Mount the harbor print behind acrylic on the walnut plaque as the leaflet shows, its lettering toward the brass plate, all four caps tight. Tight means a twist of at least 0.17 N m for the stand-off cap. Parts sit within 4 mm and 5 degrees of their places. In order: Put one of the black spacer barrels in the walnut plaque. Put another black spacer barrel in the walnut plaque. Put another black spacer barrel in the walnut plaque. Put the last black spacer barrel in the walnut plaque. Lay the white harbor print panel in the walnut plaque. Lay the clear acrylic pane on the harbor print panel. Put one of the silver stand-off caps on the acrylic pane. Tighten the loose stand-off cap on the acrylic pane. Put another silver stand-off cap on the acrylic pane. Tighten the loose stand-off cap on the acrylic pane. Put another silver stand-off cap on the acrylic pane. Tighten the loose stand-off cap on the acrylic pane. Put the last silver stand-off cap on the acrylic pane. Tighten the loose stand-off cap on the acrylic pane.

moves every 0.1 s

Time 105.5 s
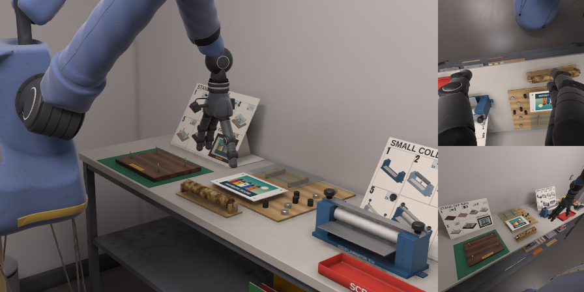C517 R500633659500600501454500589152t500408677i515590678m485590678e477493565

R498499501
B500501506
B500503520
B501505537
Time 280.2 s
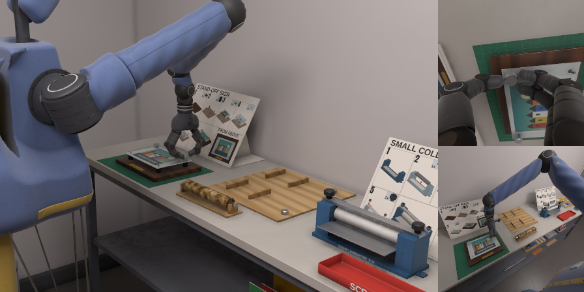C517 R468683802500600500417500444025t500475659i515522660m485523660e503538715

R499498501500448501500e485481505
R498498500500448500500
R497498500501448500500
R497498500501447500500e484484506
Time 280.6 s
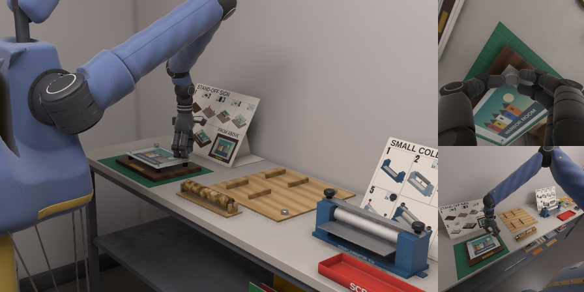C517 R468682803500600500480500402025t500475659i515522660m485523660e496530718

R499499499500448500500
R498498499500447500500e479483508
R498499499500447500500
R498498499500447500500
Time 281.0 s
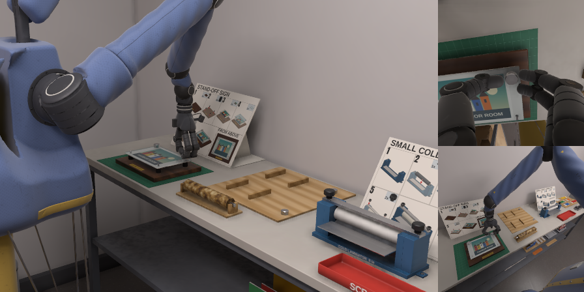C517 R467682802500600500555500416025t500475659i515522660m485523660e487522721

R498499499500448501500e480486508
R499499499500448501500
R499498499501447500500
R499498499501447500500e476489509
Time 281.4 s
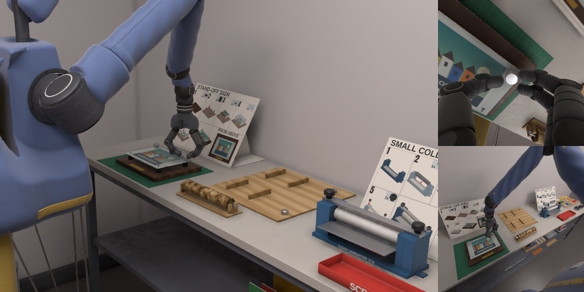C517 R467683802500600500598500479025t500475659i515522660m485523660e477515724

R499498499500449500500t500505500i500495500m500495500
R499499499500450500500e488497506
R500499499500453500500i500495500m500495500e500502502
R500499499500468500500t500503500i500499500m500495500
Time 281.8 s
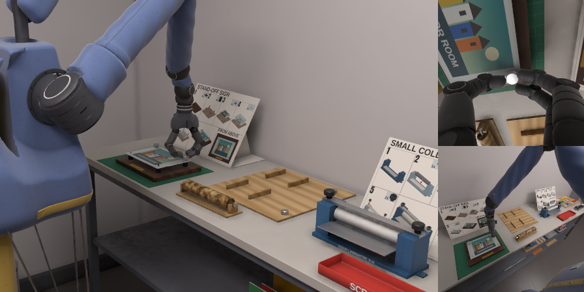C517 R468682802500600500587500550017t500480659i515520661m485518660e471512726

R499499500500486500500t500503500m500495500
Rt500503500i500500499m500495500
Rt500499500m500495500
R498499500m500495500
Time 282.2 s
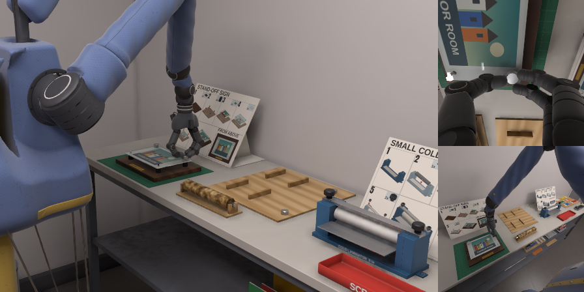C517 R468682801500600500580500560012t500482659i515519660m485513661e470511726

Rm500494500
Rt500501499m500499499
Rt500504498i500497499m500498498
Rt500506497i500495498m500496497
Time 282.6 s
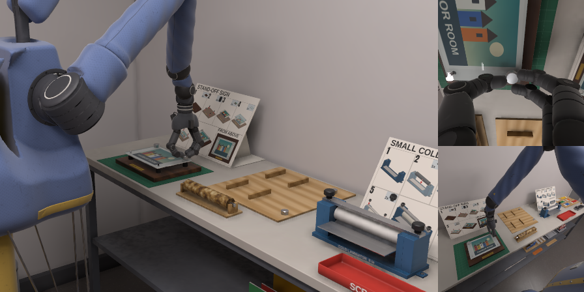C517 R468682801500600500580500560011t500482658i515519660m485511660e470511726

Rt500506497m500495497
hold
R498499500500501500500i500494497
R497499500500517500500
R497499501500538500500
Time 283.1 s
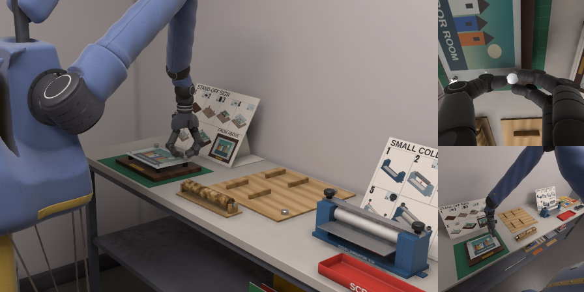C517 R468682801500600500589500546011t500482658i515520660m485511660e472512725

R496499501500550500500
R496499501500553500500
R496500502500554500500e538529490
R497500502500554500500e540533490
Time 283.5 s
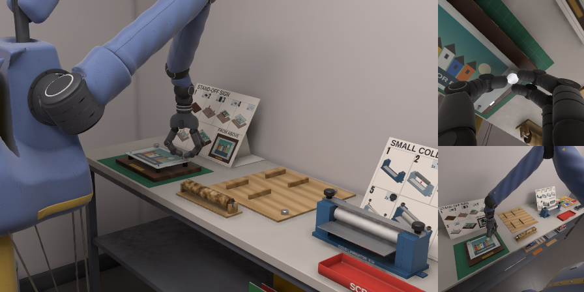C517 R467682802500600500598500480011t500482658i515520660m485512660e485520721

R497500502500553500500
R497500502499553500500
R497500502499554500500
R498500502500553499500
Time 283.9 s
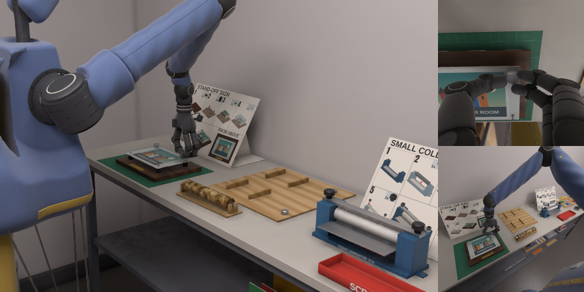C517 R467682803500600500547500412011t500482658i515520660m485511660e496530718

R498500502500553499500e516522497
R498500502500553500500
R498500501500554500500e515522497
R498500501500553500500
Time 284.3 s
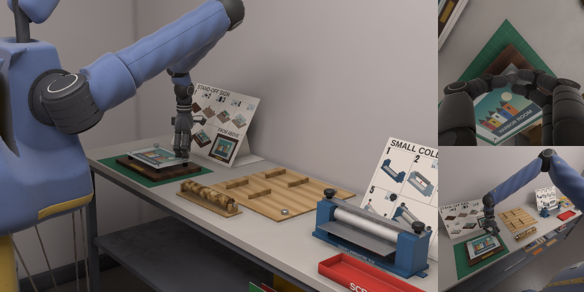C517 R467682803500600500472501404011t500482658i515520660m485511660e502538716

R499500501500553500500
R499500501500553500500e513523498
R499500501499553500500
R499500501500552500500
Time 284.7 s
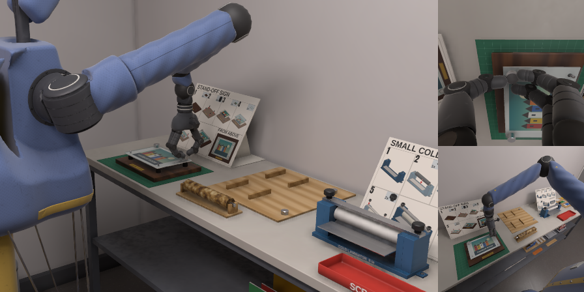C517 R468682803500600500413500451011t500482658i515519660m485511660e508546714

R499500500500550500500e511521497
R499500500500547500500
R498500500500545500500e505511499
R499499500500546500500e504509499
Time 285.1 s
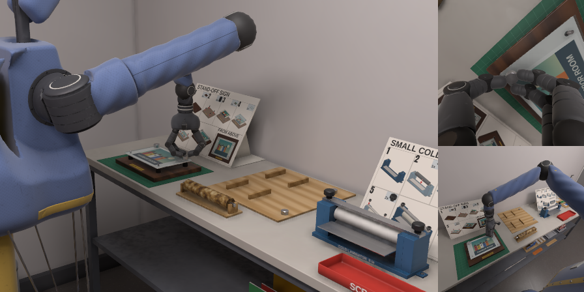C517 R468683803500600500401500516011t500481658i515519660m485510660e512553713

R499499500500549500500
R499499499500551500500e508519498
R499499499500550500500t500505498i500496498m500498499
R498499499500551500500t500504499i500497499m500499500e507518498
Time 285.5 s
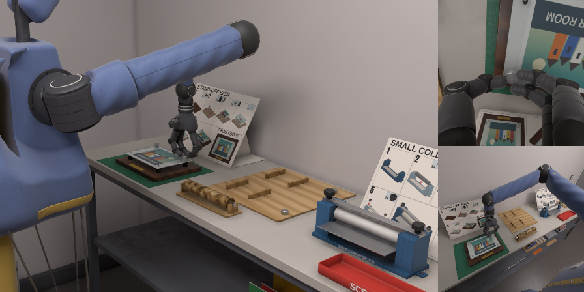C517 R469683802500600500438500578011t500481658i515519660m485510660e515559711

R498499499500551500500
R497500498500550500500
R497500498499551500500e505518499
R496500499499551500500
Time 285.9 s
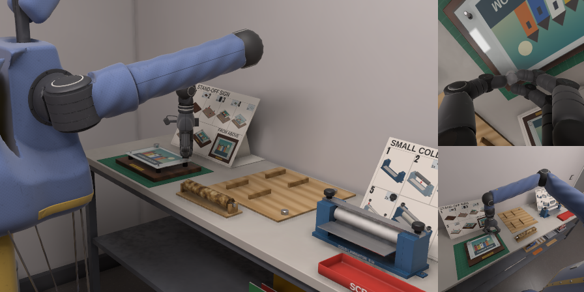C517 R469682802500600500507500600010t500482658i515519660m485510660e517565710

R496500499500549500500t500503499i500498499
R496500500500533500500t500501500i500499500m500499500e502508500
R497500500500514500500t500499500i500501500m500501500e497495503
Rt500498500i500502500m500502500e496488502
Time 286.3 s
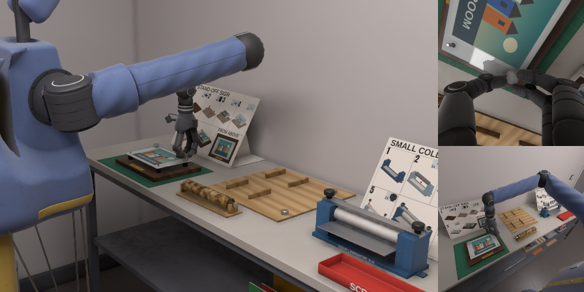C517 R468682802500600500545500589011t500482658i515519660m485510660e518568710

R497500500500497500500t500496500i500504500m500504500
R497499501500480500500t500495500i500505500m500506500e495489503
R498499501500461500500t500495500m500513500
R499499501500450500500i500501500m500514501e493484504
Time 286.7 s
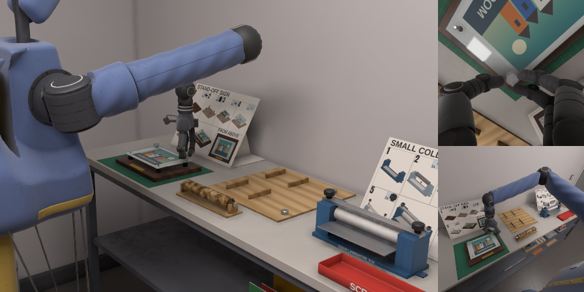C517 R468683802500600500509500600022t500476658i515524660m485518659e516562711

R499499502500449500500t500499500i500499500m500513501
R500498501500450500500m500504501e492484504
R499498501500453500500m500499500
R499498501500455500500m500496500
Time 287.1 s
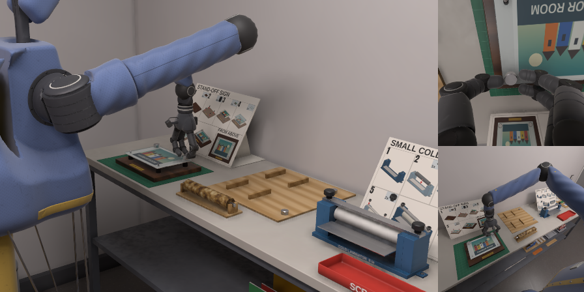C517 R468683802500600500441500581026t500476658i515523660m485525660e513555712

R499499501500455500500e497495502
R499499501500453500500
R499499500500451500500
R498498500500449500500e491485504
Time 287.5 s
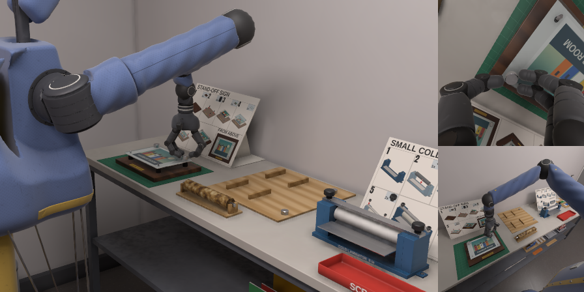C517 R468683803500600500406500533024t500476658i515523660m485522660e511551713

R497498501500449500500e489482505
R497499501500450500500
R498499501501450500500e489483504
R499499500501450500500
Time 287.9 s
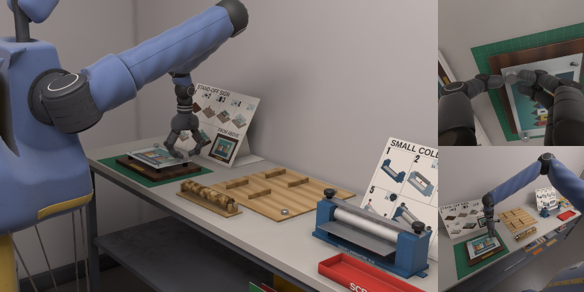C517 R468683803500600500412500452024t500476658i515523660m485522660e506543715

R498498500500448500500
R498499499500447500500e485483506
R498498500500447500500
R497498500500448500500e484482506
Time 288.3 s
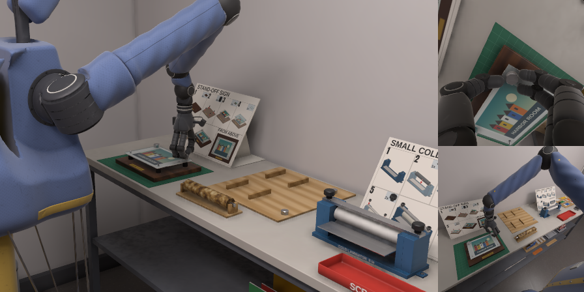C517 R467683803500600500471500404024t500476658i515523660m485522660e499534717

R497498500500447500500
R498499500500447500500e483483506
R498499499500448501500
R499498499500448500500e482484506
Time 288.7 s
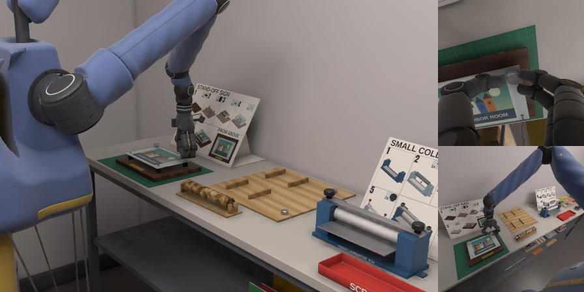C517 R467683803500600500546500411024t500476658i515523660m485522660e492526719

R499498499500447500500
R498498499500448500500e479484508
R498499499500448501500
R499499499500447501500e477486508
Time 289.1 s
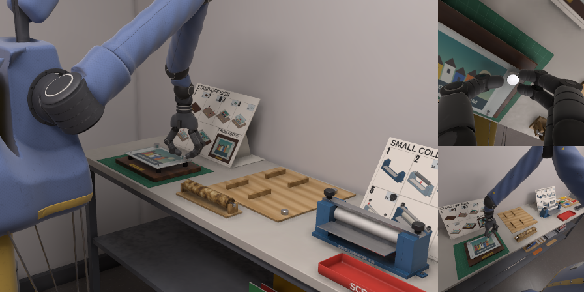C517 R467683802500600500595500469024t500476658i515523660m485522660e482519722

R499499498500447500500
R499498499501449500500t500504500i500495500m500495500
R500498499501450500500
R500499499500453500500t500504500i500495500m500495500e487496507
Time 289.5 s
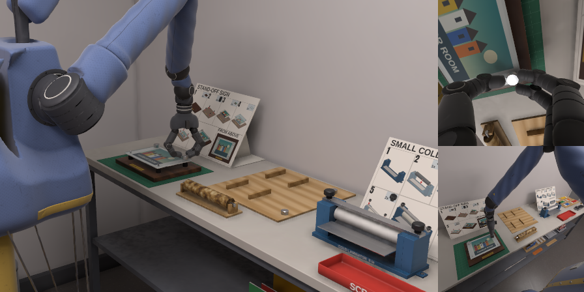C517 R467683802500600500590500543017t500479658i515519660m485519660e472513725

R499499500500468500500t500503500i500495500m500495500
R499499500500487500500t500503501i500500499m500495500
Rt500503500i500500499m500495499
R497499500t500499500m500494499
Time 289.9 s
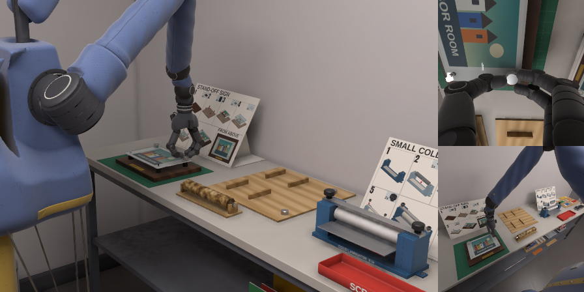C517 R467683802500600500580500560014t500481659i515519660m485516661e470511726

R497499500500500500500
Rm500493499
Rt500499500m500493499
Rt500501500m500498499
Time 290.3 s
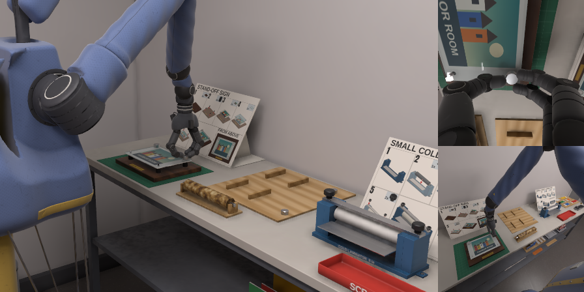C517 R468682802500600500580500560014t500480659i515519660m485514662e470511726

Rt500504498i500498499m500497497
Rt500506497i500496498m500495496
R497499501t500506497i500495498m500494496
R497499501500502500500t500506497i500494497m500493496
R497499501500518500500t500510495i500491496m500490494
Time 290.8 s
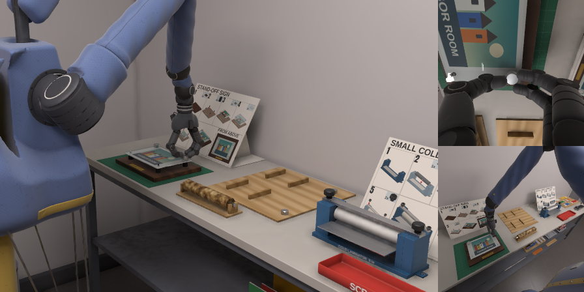C517 R467683802500600500582500557013t500482658i515519660m485514661e470512726

R496499501500538500500t500513493i500488495m500487493
R496499502500549500500
R497500502500552500500t500513492i500487494m500486492
R496500502500552500500e537527491
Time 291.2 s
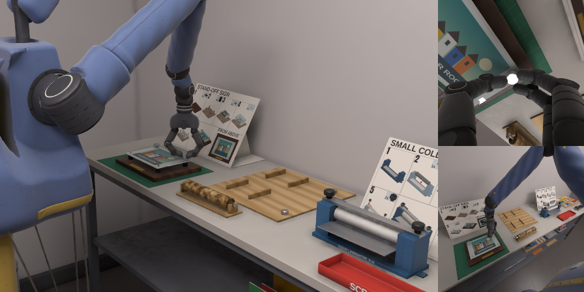C517 R467682802500600500600500491012t500482658i515519660m485514662e480517723

R497500502500552500500e539532490
R497500502500553500500
R497500502500554500500
R497500502500554500500
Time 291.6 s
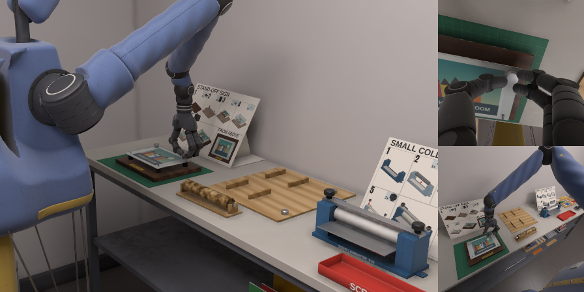C517 R467682803500600500565500424012t500482658i515519660m485514662e493527718

R498500502500553500500
R498500502500553500500e516522498
R498500501500554500500
R498500501499553500500
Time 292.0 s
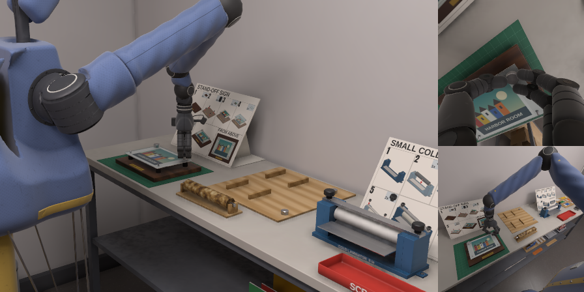C517 R467682803500600501494501400012t500482659i515519660m485514661e501536716

R498500501499554500500e515524498
R498500501500553500500
R498500501500552500500
R498500500500552500500e512523498
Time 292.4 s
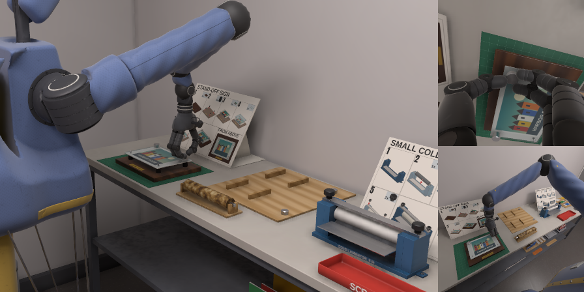C517 R468682803500600500426500432012t500482658i515519661m485514661e507545714

R498500500500551500500
R498500500500550500500e510520498
R498500500500548500500
R497500500500546500500e506514499
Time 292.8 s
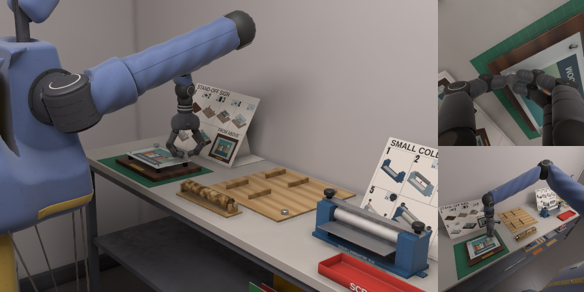C517 R468683803500600500400500497012t500481658i515518660m485513661e511552713

R497500500500545500500e503509500
R497500500500548500500
R497500500500551500500e508519498
R497500500500551501500
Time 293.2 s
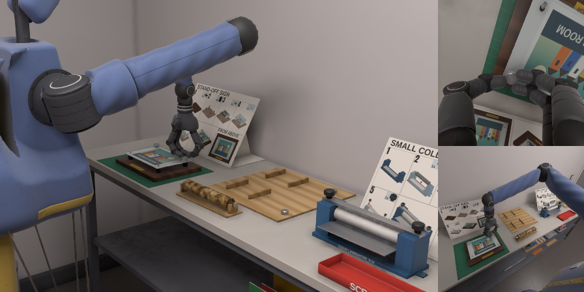C517 R468683802501600500421500562012t500481658i515518660m485513661e513556712

R497500499500551500500e508520498
R497500499500552500500
R496500499500551500500e506519499
R496500499500551500500e506518498
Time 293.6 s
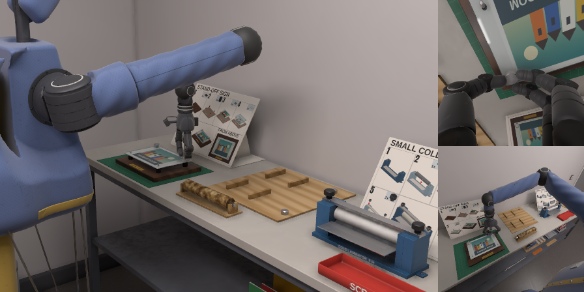C517 R468683802500600500484500599012t500481658i515518660m485513661e516563711

R496500500500552500500e505518499
R495500500500551500500t500514493i500489495m500489494e505519499
R496500500500537500500t500506497i500495498m500495498e503511499
R496500500500517500500t500499500i500501500m500501500e500499500
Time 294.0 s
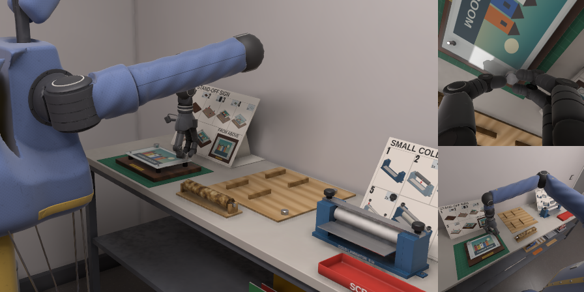C517 R468683802500600500543500590012t500481659i515518661m485513661e518569710

Rt500498500i500502500m500502500e497492502
R496500501500499500500t500496500i500503500m500503500e497490501
R497500501500484500500t500495500i500505500m500505500e496489502
R497500500500465500500t500496500m500510500
